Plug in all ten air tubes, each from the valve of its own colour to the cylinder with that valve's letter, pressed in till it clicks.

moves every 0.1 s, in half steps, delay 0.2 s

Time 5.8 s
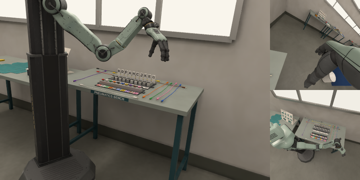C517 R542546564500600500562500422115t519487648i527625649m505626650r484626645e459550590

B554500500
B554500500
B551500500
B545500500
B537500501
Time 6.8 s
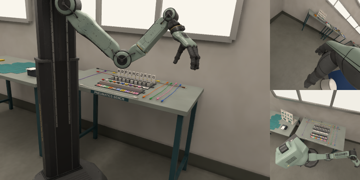C517 R569547530500600500562500422115t519487648i527625649m505626650r484626645e486550557

B500500510
B500500514
B500500517
B500500521
R498498504 B500500524
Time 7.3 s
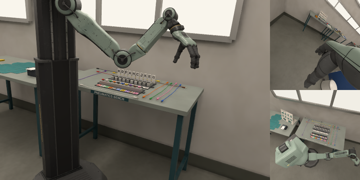C517 R571547538500600500565500424115t519487648i527625649m505626650r484626645e487550561

B500500528
B500500531
B500500534
B500500537
B500500540
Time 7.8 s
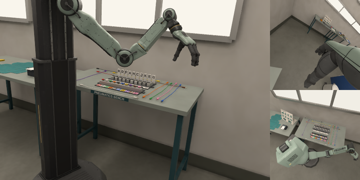C517 R573547556500600500573500431115t519487648i527625649m505626650r484626645e488550571

B500500543
B500500546
R501500502 B500500549
B500500551
B500500553
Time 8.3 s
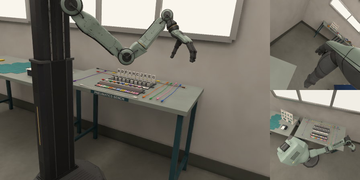C517 R575547586500600500583500444115t519487648i527625649m505626650r484626645e488550587

B500500556
B500500558
B500500560
B500500562
B500500564
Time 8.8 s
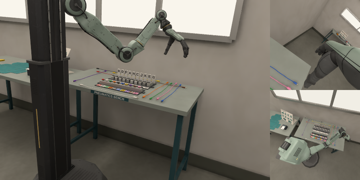C517 R569547624500600500593500463115t519487648i527625649m505626650r484626645e484550607

B500500565
B500500566
B500500567
B500500568
B500500569
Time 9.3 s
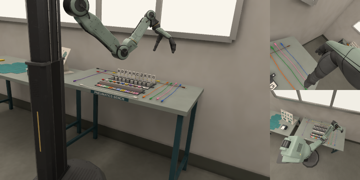C517 R552547667500600500599500488115t519487648i527625649m505626650r484626645e474550629

R498500501 B500500570
B500500571
B500500570
B500500570
B500500570
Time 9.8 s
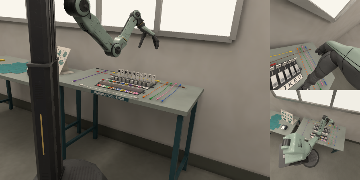C517 R522547706500600500599500515115t519487648i527625649m505626650r484626645e457550648

B500500570
B500500569
B500500568
B500500568
B500500567
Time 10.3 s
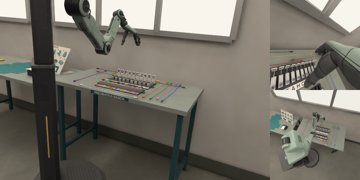C517 R479547737500600500590500544115t519487648i527625649m505626650r484626645e437550662

B500500565
B500500563
B500500562
B500500560
R502500499 B500500558
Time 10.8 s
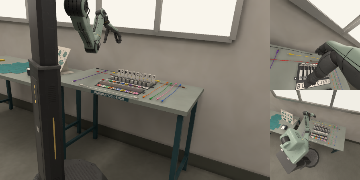C517 R437547753500600500576500565115t519487648i527625649m505626650r484626645e414550669

B500500555
B500500553
B500500551
B500500549
B500500546
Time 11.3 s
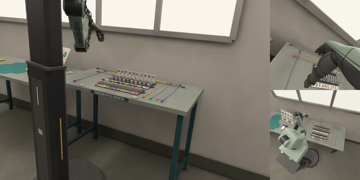C517 R399547758500600500560500580115t519487648i527625649m505626650r484626645e395550671

R502498499 B500500543
B500500540
B500500537
B500500533
B500500530
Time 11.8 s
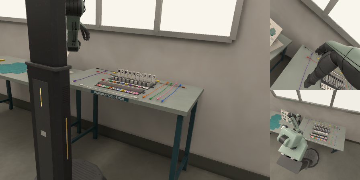C517 R370547756500600500547500589115t519487648i527625649m505626650r484626645e380550670

B500500527
B500500524
R503500501 B500500520
B500500516
R503500501 B500500513
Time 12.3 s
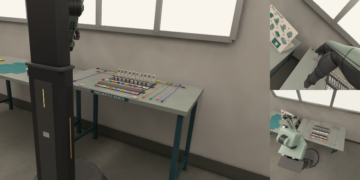C517 R353547752500600500538500593115t519487648i527625649m505626650r484626645e371550668

B500500510
B500500506
hold
hold
hold
